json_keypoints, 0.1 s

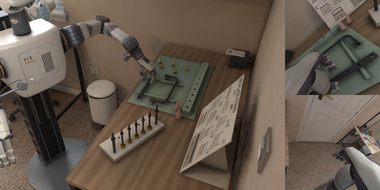R 443 -298 241, 0 0 -100, 91 -41 0, 96, tips 15 -12 123, 21 106 124, 4 106 125, -13 107 122, -28 104 102. L 342 486 59, 0 0 -100, -94 -35 0, 30, tips 15 -24 124, 24 -69 126, 6 -69 126, -10 -40 66, -21 -39 60. Base. Camera 1135 -402 897, -54 57 -62, 73 68 -1
{"right": {"points": [443.0, -297.9, 361.2, 390.0, -274.6, 241.2, 495.7, -322.4, 241.3], "thumb": [14.9, -12.0, 123.1], "index": [21.1, 105.6, 124.2], "middle": [4.0, 106.3, 125.3], "ring": [-12.5, 106.7, 121.6], "little": [-28.1, 104.4, 102.2]}, "left": {"points": [342.0, 485.6, 178.6, 319.1, 477.0, 58.5, 365.7, 494.2, 58.7], "thumb": [15.2, -24.4, 124.4], "index": [23.9, -68.9, 125.5], "middle": [6.1, -69.2, 125.7], "ring": [-9.6, -40.0, 66.0], "little": [-21.4, -39.4, 59.6]}, "base": [0.0, 0.0, 0.000]}

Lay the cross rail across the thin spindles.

{"right": {"points": [443.0, -298.0, 360.9, 389.9, -274.7, 240.9, 495.6, -322.5, 240.9]}, "left": {"points": [342.8, 487.0, 168.1, 319.9, 478.4, 48.0, 366.4, 495.6, 48.1], "thumb": [15.5, -24.5, 124.4], "index": [23.8, -69.0, 125.5], "middle": [6.1, -69.3, 125.7], "ring": [-9.6, -40.0, 65.4], "little": [-21.2, -39.4, 59.7]}, "base": [0.0, -0.1, 0.000]}
